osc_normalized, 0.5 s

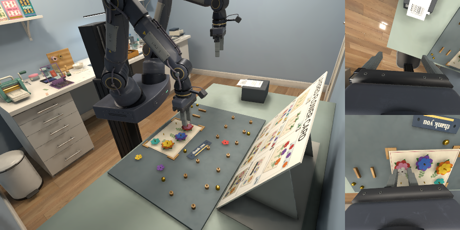R 404 -249 56, 0 0 -100, -22 -98 0, 26. L 469 162 228, 0 0 -100, 0 -100 0, 110. Base. Camera 653 -888 522, -37 76 -53, 92 36 -13

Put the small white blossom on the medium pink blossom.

[0.003, -0.003, -0.046, 0.006, -0.011, -0.033, 0.58, 0.000, 0.000, 0.000, 0.000, 0.000, 0.000, -1.00, 0.000, 0.000, 0.000]
